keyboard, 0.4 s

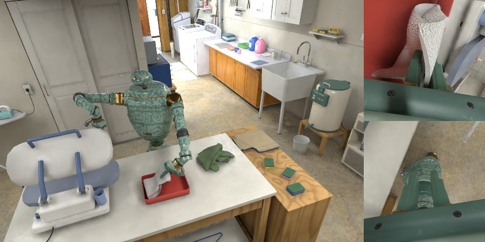R -680 937 1456, 0 100 1, -84 -1 54, 20. L -205 1059 1095, -75 65 -15, -64 -76 -12, 10. Base. Camera 1162, -4 51 86, 100 8 0

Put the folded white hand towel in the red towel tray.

L> d27 f20 w4 i1 e1 l5 x10
